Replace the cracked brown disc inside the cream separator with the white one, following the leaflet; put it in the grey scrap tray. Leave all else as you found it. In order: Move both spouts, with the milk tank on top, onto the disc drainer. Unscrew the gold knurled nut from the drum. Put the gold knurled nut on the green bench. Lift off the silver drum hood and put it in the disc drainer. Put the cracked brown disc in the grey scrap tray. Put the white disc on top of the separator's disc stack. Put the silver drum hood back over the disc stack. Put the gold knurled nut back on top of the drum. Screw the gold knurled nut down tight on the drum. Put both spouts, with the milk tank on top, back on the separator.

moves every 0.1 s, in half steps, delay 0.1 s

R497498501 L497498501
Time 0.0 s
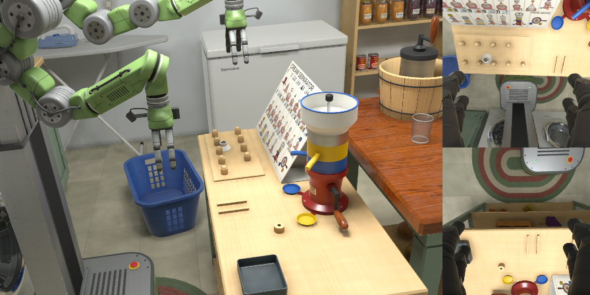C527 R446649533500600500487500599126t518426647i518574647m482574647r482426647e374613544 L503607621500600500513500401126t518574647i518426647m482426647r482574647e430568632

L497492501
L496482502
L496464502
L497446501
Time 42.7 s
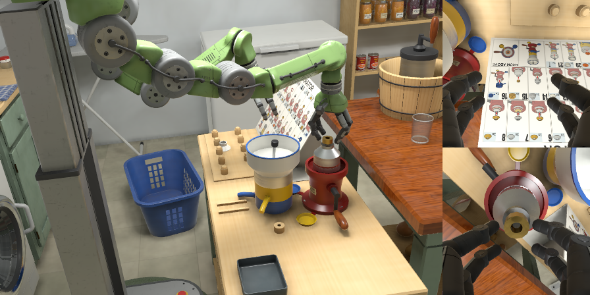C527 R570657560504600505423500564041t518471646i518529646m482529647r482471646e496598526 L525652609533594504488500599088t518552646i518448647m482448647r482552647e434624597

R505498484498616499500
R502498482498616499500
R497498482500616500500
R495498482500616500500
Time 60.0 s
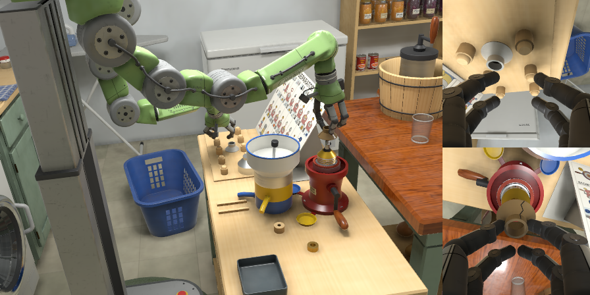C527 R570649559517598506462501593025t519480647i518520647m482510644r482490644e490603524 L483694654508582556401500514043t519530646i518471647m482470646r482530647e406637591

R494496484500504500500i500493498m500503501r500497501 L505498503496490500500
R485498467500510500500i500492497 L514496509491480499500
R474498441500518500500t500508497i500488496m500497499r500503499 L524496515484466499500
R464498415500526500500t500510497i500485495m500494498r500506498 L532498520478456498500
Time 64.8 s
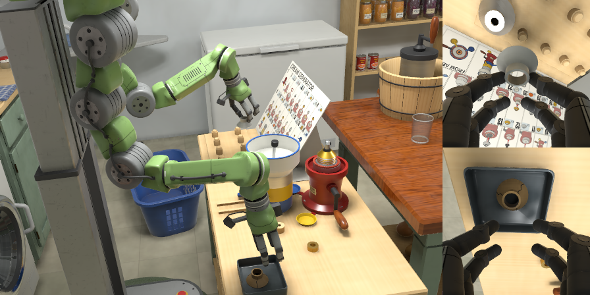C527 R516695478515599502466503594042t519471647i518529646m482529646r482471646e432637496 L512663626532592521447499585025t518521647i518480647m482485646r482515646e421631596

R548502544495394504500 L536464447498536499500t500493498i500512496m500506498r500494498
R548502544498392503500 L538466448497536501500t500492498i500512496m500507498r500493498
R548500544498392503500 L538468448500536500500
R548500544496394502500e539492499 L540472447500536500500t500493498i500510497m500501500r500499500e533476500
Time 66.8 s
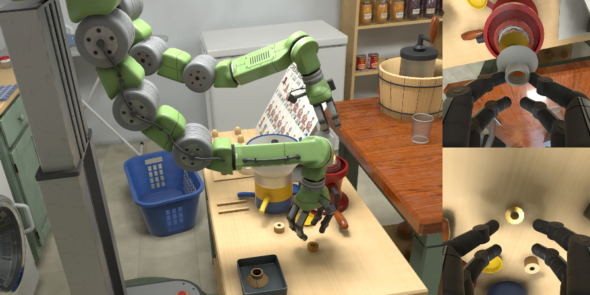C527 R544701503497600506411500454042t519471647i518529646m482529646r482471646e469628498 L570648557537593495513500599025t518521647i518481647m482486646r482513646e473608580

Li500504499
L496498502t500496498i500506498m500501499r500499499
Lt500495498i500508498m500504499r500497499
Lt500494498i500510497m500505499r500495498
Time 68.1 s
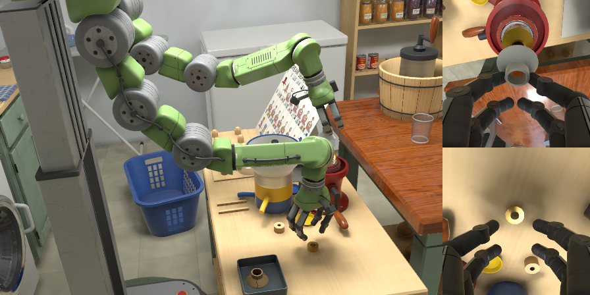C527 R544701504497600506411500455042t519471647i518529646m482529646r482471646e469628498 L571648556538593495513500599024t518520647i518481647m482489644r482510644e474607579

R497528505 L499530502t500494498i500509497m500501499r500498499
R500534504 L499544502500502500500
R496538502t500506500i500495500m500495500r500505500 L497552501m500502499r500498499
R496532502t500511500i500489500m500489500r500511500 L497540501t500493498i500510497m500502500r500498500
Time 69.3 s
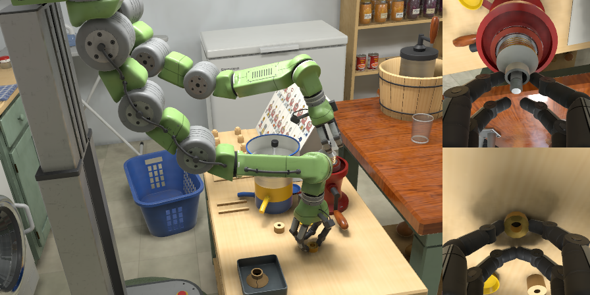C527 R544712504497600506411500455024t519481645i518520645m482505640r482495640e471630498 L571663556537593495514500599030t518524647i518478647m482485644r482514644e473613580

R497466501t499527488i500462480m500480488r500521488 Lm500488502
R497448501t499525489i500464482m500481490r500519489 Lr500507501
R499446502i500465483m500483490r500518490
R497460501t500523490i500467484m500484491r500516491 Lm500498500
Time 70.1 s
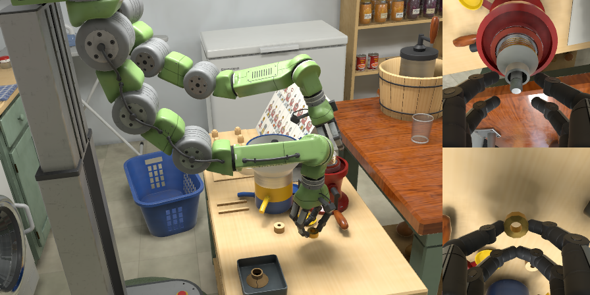C527 R544700504497600506411500455024t518480646i518521646m482505641r482495641e469630498 L571663556537593495514500599044t518530647i518470647m482470646r482529647e473613580

Rt501520492i500471488m500488494
R497498501r500512494
Ri500472488
Rm500489494r500511494 L497498501
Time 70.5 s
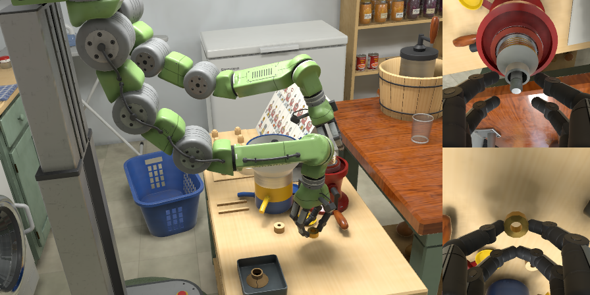C527 R544700504497600506411500455025t519480646i518521646m482505641r482495641e469630498 L571663556537593495514500599044t518530647i518470647m482470646r482530647e473613580

hold
Rt499519493m500490495r500511495
hold
R497498501
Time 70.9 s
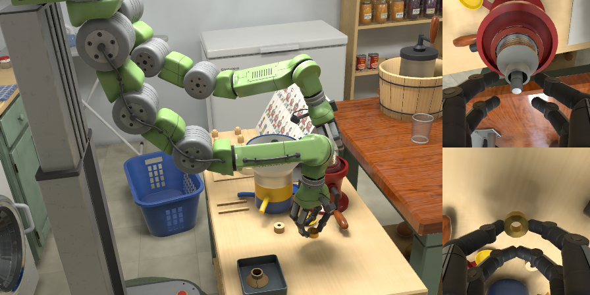C527 R544700504497600506411500455025t519480646i518521646m482505641r482494642e469630498 L571663556537593495514500599044t518530647i518470647m482470646r482530647e473613580

R497496501500498500500t500518493i500474489m500491496r500510495 L496494502
R502482501500488500500t500517493i500475490m500492496r500508495 L496482502
R504464500500478500500t500517494i500476491m500493497r500508496 L496468502500498500500t500502500i500498499m500498500r500503500
R508446503500466500500t500516494i499477491r500507497 L489448510501492503500t500508500i500492499m500492500r500508500
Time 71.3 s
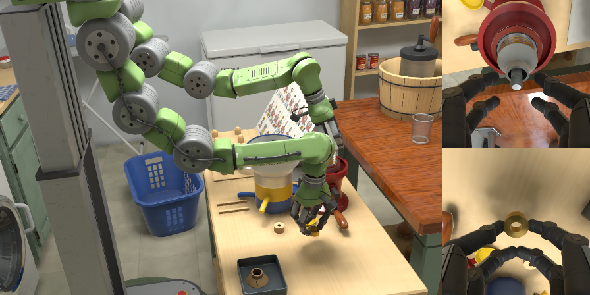C527 R545696504496600506415500447025t518480646i518521646m482506641r482494641e470629498 L571659556537593495513500599045t518530647i518470647m482470646r482530647e473612580

R511432502500456500500i499477491 L473438523500484504500t500513500i500487500m500487500r500513500
R513424501500450500500i499477491m500494497r500507497 L449456551498470506500t500516500i500483500m500483500r500517500
R513424501500450500500 L427484574497458508500t500515500i500485500m500485500r500516500
R512424503500450500500t500515495i499478492r500506497 L416498584496452510500m500490500r500510500
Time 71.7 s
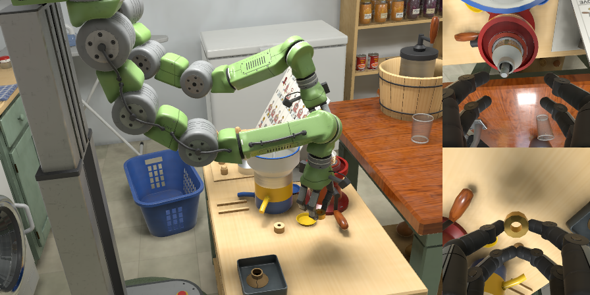C527 R547683504495600505436501423025t518480646i518521646m482506642r482494642e472625499 L563651564535594500497501600074t518546647i518455647m482455647r482545647e471612581

R511424502498450499500i499478492m500495498 L414498587495448511500i500495500
R512426500497450501500i499479492 L414500587497448512500
R513428501499452502500i499479493r500505498 L415502586497450512500
R513426501502452501500t501514495i499480493m500496498r500504498 L416508584498458511500
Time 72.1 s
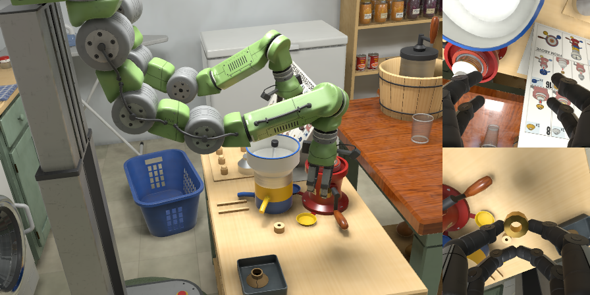C527 R550667504494600502469500405025t518480647i518521646m482506642r482494642e477617499 L545650583527596508460504592088t519552647i518448647m482448647r482552647e458619588

R511428502500452500500t501513495i499481493m500497498r500503498 L415518581498466511500
R509440501500460500500i499482494m500498499r500502499 L414534576499468509500
R506456502499472502500t500512496i499482494 L417550568499468509500
R502476501499484502500i499482493e508466503 L424570556499470509500
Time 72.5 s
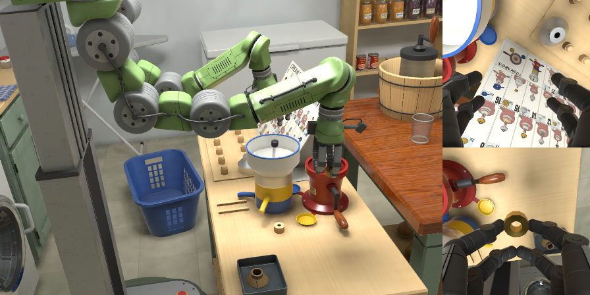C527 R553653505493600500501500400025t519480647i518521646m482506642r482493642e481607500 L527656600519597512437503578088t519552647i518448647m482448647r482552647e445624594

Ri499482493r500503499e500476500 L433586543499472509500
Ri499482493 L441596529498476506500
L449600520500480504500
Ri499482494 L455596514
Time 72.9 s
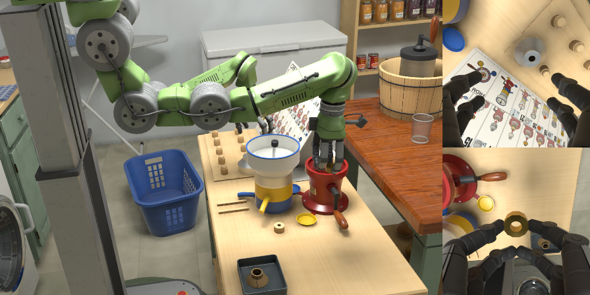C527 R554651505493600499505500400025t519479647i518521646m482506642r482493642e482602500 L512678609511599513422500563088t519552647i518448647m482448647r482552647e430633596

L460588510
L471564508
Ri499483494m500498499r500502499 L482538505
L490516501
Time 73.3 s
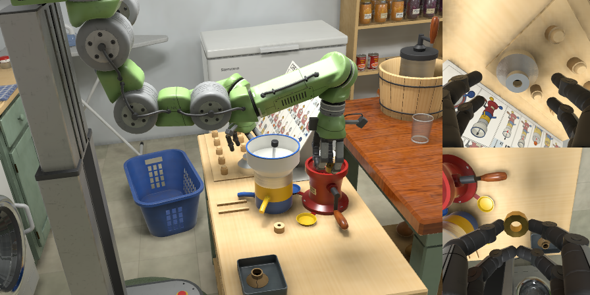C527 R553651505493600500505500400025t519479647i518521646m482507642r482493642e482602500 L506692611510599514421499562088t519552647i518448647m482448647r482552647e423637596

L496504500
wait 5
L498500499
hold
hold
hold
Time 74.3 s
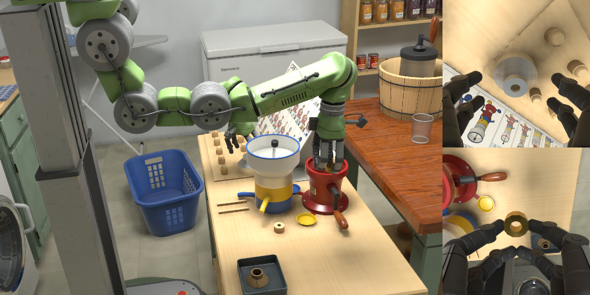C527 R553651505493600500505500400025t519479647i518521646m482507642r482493642e482602500 L505694611510599514421500562088t519552647i518448647m482448647r482552647e422637595

L501508503
L502522504
L506536506
L506548509499498497500t500496500i500502500m500503500r500498500
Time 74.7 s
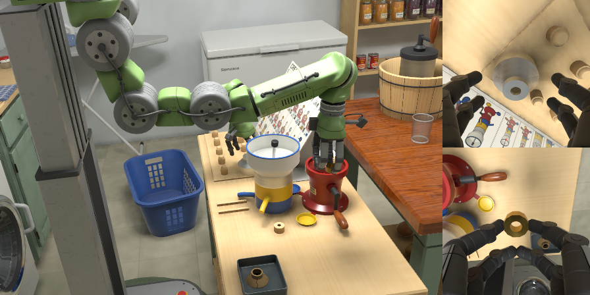C527 R553651505493600500505500400025t519479647i518521646m482507642r482493642e482602500 L506697612510599514421499562088t518552647i518448647m482448647r482552647e422637596

L505546508t500490500i500508500m500508500r500492500
L502540504t500488500i500511500m500512500r500488500
L499530502t500501500i500501500m500501500r500499500
L498522499t500494499i500513499m500513499r500487499
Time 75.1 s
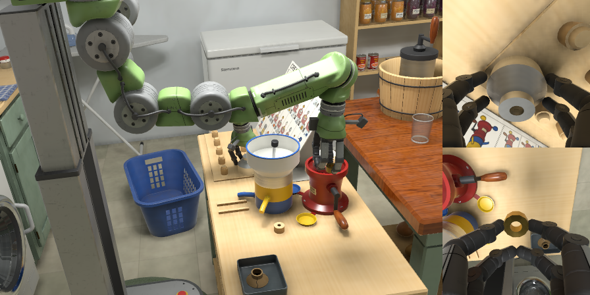C527 R554651505493600499505500400025t519479647i518521646m482507642r482493642e482602500 L507707613511598514421500561071t519543647i518456647m482457647r482543647e424639596

L498512499t500479496i500533493m500533493r500467493
Lt500462490i500552481m500552481r500448481
Lt500466491i500547483m500547483r500451482
Lt500473494i500539488m500540488r500459488
Lt499480497i500531493m500531493r500468493
Lt499485498i500524495m500524495r500475495
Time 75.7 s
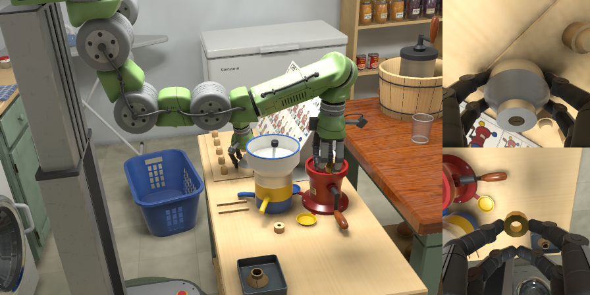C527 R553651505493600500505500400025t519479647i518521646m482507642r482493642e482602500 L507709613511598514421500561065t519541646i518460646m482461646r482541646e424639596

L497490501t499488499i500520497m500520497r500479497
L497478501t499489499i500517498m500518498r500481498
L500458500500500500500t500489499i500516498m500517498r500482498
L500444500i500518497m500518497r500480497
L500448500t500487499i500520497m500520497r500478497
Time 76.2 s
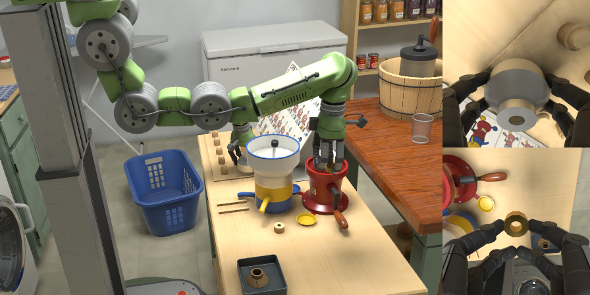C527 R554651505493600499505500400025t519479647i518521646m482507642r482493642e482602500 L507705613511598514421500561066t519542647i518460647m482460647r482542647e423639596

R498498499501500498500 L498466499
L500482500
hold
R497498501
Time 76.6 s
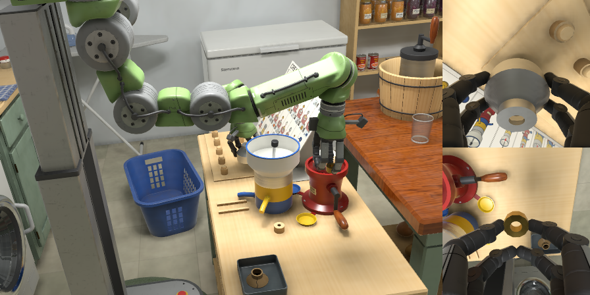C527 R554651505493600500505500400025t519479647i518521646m482507642r482493642e482603500 L507697613511598514421500561066t519541647i518460647m482460647r482542647e424638596

hold
L498494499500502500500
L501482498500510500500
L508464498500522500500
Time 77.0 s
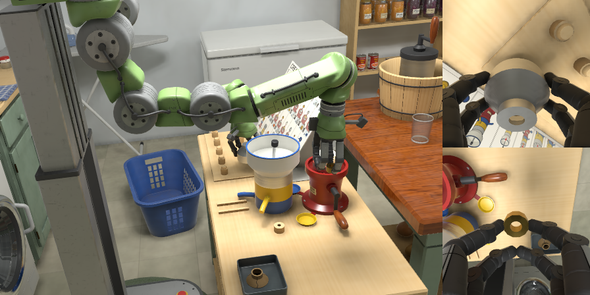C527 R554651505493600500505500400025t519479647i518521646m482507642r482493642e482603500 L507697613511598513421500562066t519541647i518460647m482460647r482542647e424638596

L518432495500540500500
L526406493500554500500
L533390490500560500500
L537384486500558500500t499488498i501519497m501519497r501479497
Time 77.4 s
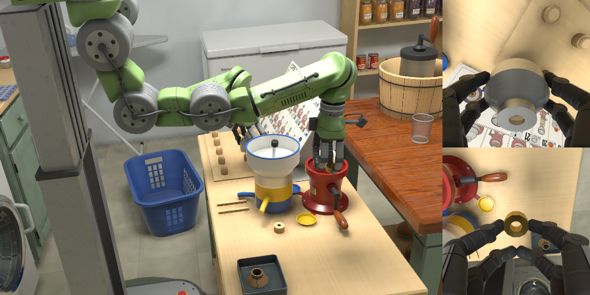C527 R554651505493600500505500400025t519479647i518521646m482507642r482493642e482603500 L512680612515598509446500584066t519541647i518460647m482460647r482542647e429633597

L547388475500552500500
L555396462500546500500
L560416450499542502500
L560440443499540502500
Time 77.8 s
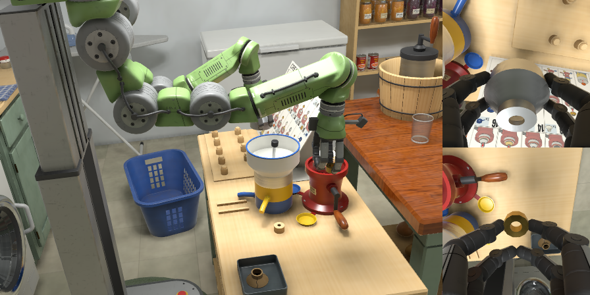C527 R554651505493600500505500400025t519479647i518521646m482507642r482493642e482603500 L524657605518598503482500598066t519542646i518460647m482460647r482542647e443624597

Re503502499 L563460434500536500500e563454486
L568474427501534498500
L571486417499526497500
L576498411498514499500
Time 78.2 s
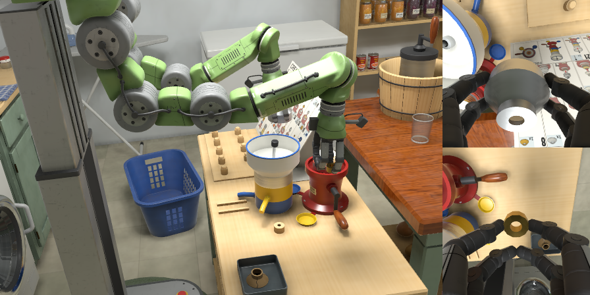C527 R554651505493600500505500400025t519479647i518521646m482507642r482493642e482603500 L539650589517599499509500600066t519542646i518460647m482460647r482542647e458615592

L578502407
L579502406499502497500
L574502410
L566500419
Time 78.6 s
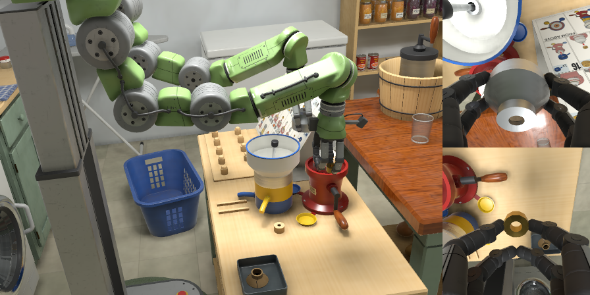C527 R554651505493600500505500400025t519479647i518521646m482507642r482493642e482603500 L556651569515599498514500599066t519542646i518460647m482460647r482542647e474607583

L547498440
L528498463
L511500483
hold
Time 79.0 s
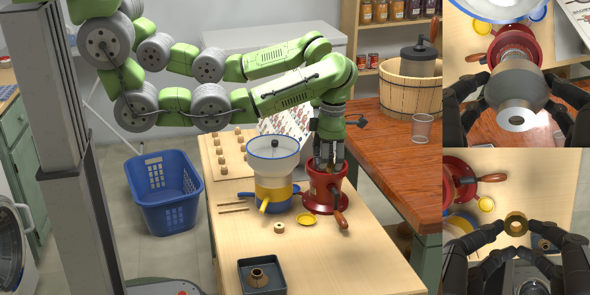C527 R554651504493600500505500400025t519479647i518521646m482507642r482493642e481603500 L566651557516599498514500599066t519542646i518460647m482460647r482542647e481601578

hold
hold
hold
hold
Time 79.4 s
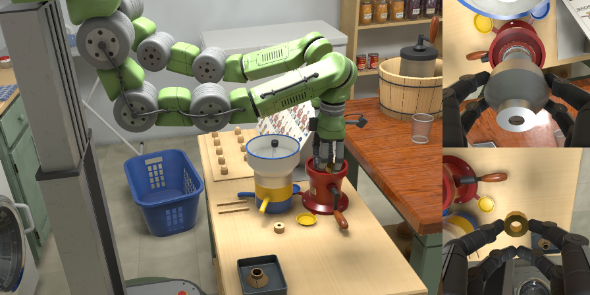C527 R554651505493600500505500400025t519479647i518521646m482507642r482493642e482603500 L566651557517599498514500599066t519542646i518460647m482460647r482542647e481601578

Ri501484494 L498508503
L498524503
Rt499512495i501483494 L498546503
Ri501483494 L496562502
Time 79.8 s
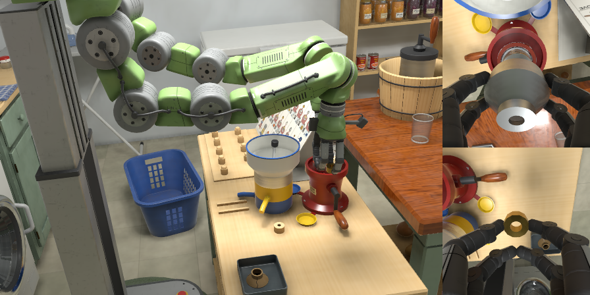C527 R554651504493600500505500400026t519480647i518521646m482507642r482493642e482603500 L566655557517599498514500599066t519542646i518460647m482460647r482542647e481602578

L496560502499500497500
Rt500513495i501481493m500497498r500504498 L496546502
Rt500515494i501479492m500495497r500506497 L496534502
Rt500516494i501478492m500494497r500507497 L496526502t500491499i501514498m501515498r501484498
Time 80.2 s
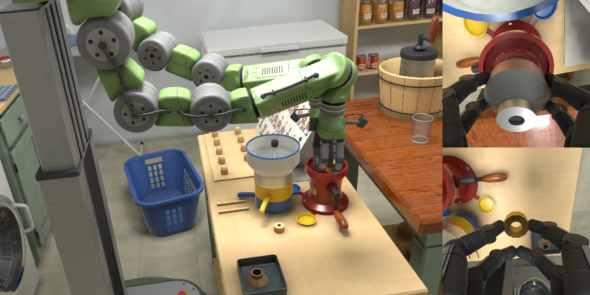C527 R554651504493600500505500400025t518480646i518521646m482506641r482494642e482603500 L566669557517598498514500599066t519542646i518460647m482460647r482542647e480607578

Ri501478492 L497520501t500497500i500505500m500505500r500495500
Ri501477491m500493497r500507497 L497516501t500501500i500499500m500499500r500501500
Ri501477491 Lt500501500i500499500m500499500r500501500
Ri501478492m500494498r500506497 L496500502t500502500i500498500m500498500r500501500
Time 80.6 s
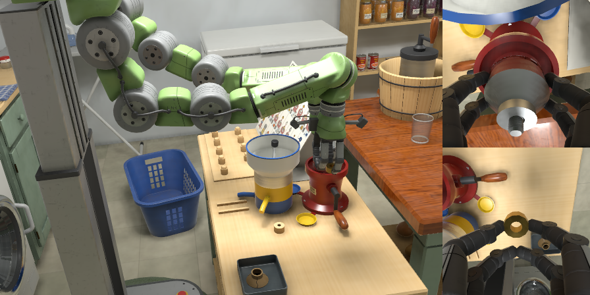C527 R554651504493600500505500400025t518480646i518521646m482506641r482494642e482603500 L566673557518598498514500599069t519543647i518458647m482459647r482543647e480607578

Ri501478492 Lt500502500i500498500m500498500r500502500
Lt500505500i500494500m500493500r500505500
Lt500508500i500491500m500490500r500509500
Lm500492500r500507500
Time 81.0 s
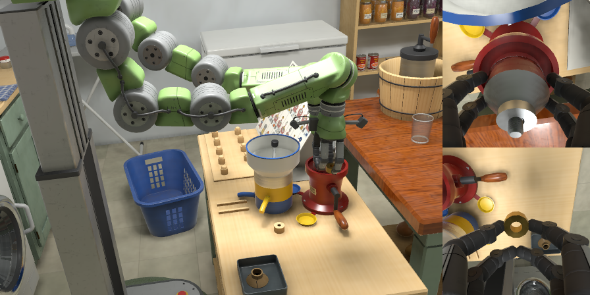C527 R554651504493600500505500400025t518480646i518521646m482506642r482494642e482603500 L566673557518598497514500599077t519547647i518454647m482454647r482547647e480608578

Rt500515495i500479493m500495498r500505498
hold
hold
Rt500513495i500480492m500496498r500504498
Rt500512495i500481493m500498499r500503499 L496498502
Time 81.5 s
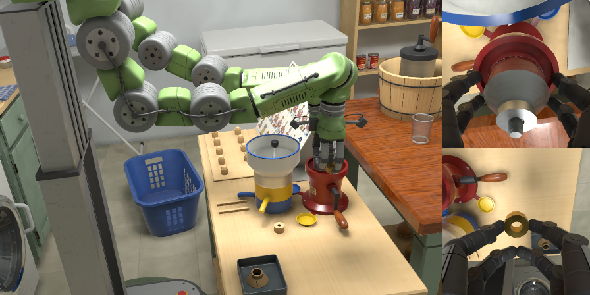C527 R554651504493600500505500400025t518480647i518521647m482507642r482494642e482603500 L566673557518598497514500599088t519552647i518448647m482448647r482552647e480608578

Rt500511496i500482494r500501500
Ri500483494m500499500
hold
L497488501
L497472501
R499496509500496500500 L496450502
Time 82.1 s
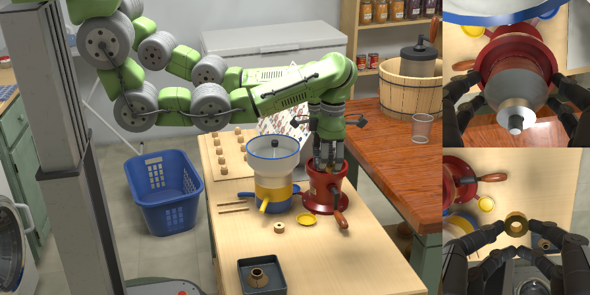C527 R554651504493600500505500400026t518480647i518521647m482507642r482493643e482603500 L566670557518598497514500599088t519552647i518448647m482448647r482552647e480607578

R501496524500490500500i500484494r500501499e509484513 L496426502e504494500
R508496550498478499500 L486420515500496500500
R515496578498464499500 L468430539499494497500
R519494597500456500500 L447454566500492496500
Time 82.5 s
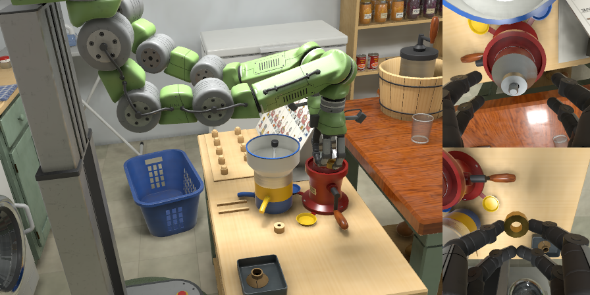C527 R556651515493600498522500402026t518480647i518521647m482507642r482493642e484600505 L563655561520598498511500599088t519552647i518448647m482448647r482552647e477609580

R519494604500452500500i499482494m500498499r500503499 L428478587502488494500
R519494604501452498500 L418494600500486493500
R520494603501452498500 L417500601500484493500
R517496596501458498500 L416500598500484493500
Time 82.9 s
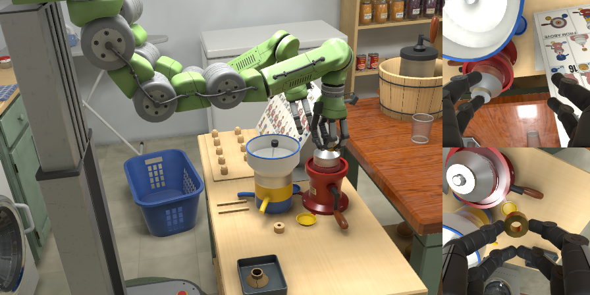C527 R561650537493600495555500417025t518480647i518521647m482507642r482493642e492593517 L547652581527596499501500600088t519552647i518448647m482448647r482552647e459621590

R510502585502472497500 L417502597502486494500
R502508568502484497500 L421502594502486494500
R496510547501492498500 L424500589502486494500
R496506528i499483494r500502499 L438500572502488494500
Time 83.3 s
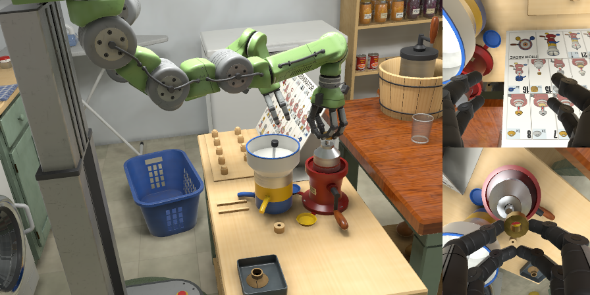C527 R563652552494600494567500426025t518480647i518521647m482507642r482493642e495589524 L532652600532595502492501600088t519552647i518448647m482448647r482552647e446627595

Ri499483494 L457500549502492497500
R498498499i499483494 L477500525
Ri499483494 L490500508502498501500
Ri498483494
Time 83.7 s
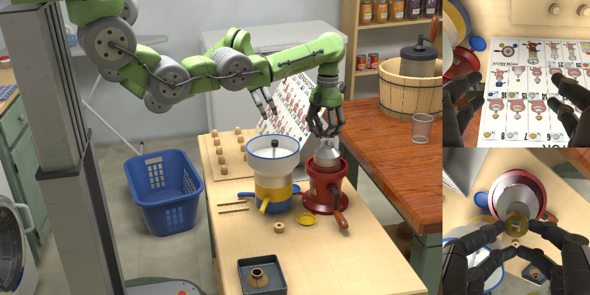C527 R563652555495600495567500426026t518480647i518521647m482507642r482493642e495589527 L525652609535594504488501599088t519552647i518448647m482448647r482552647e436630598

Ri498483494
R497498498i498483494
Ri498483494
Ri498483494
R495498497i498483494 L499500497
Ri498483494 L499500497
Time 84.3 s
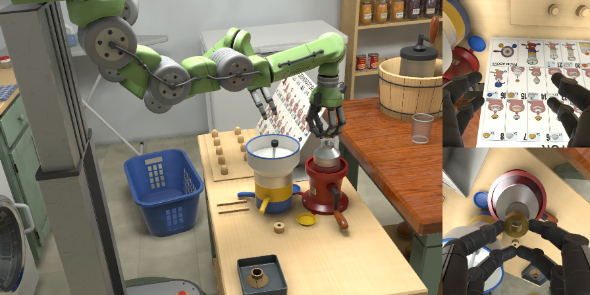C527 R563652555495600495567500426026t518480647i518521647m482507642r482493642e495589526 L525652609534594504487500599088t519552647i518448647m482448647r482552647e436630598

Ri498483494
Ri498483494
Rt501511496i498483494
R497498498i498483494
R498504496501498498500i498483494
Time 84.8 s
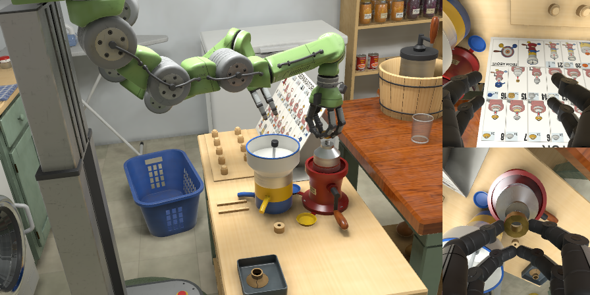C527 R563653554495600495567500426026t519480647i518521647m482507642r482493642e495590526 L525652609534594504487500599088t519552647i518448647m482448647r482552647e436630598

R500512496i498482494
R500514496i498482494
R499512497t500512496i498482494
R498512499i498482494
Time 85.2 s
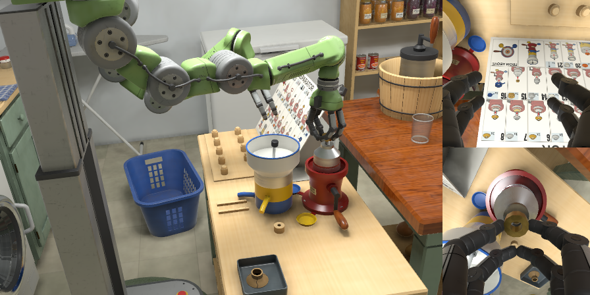C527 R563655554495600495568500427026t519480647i518521647m482507642r482493642e495591526 L525652609534594504487500599088t519552647i518448647m482448647r482552647e436630598

R498508499i498482494
Ri498483494
R497500498502502501500t500511496i498483494
R496500500502516501500i498483494
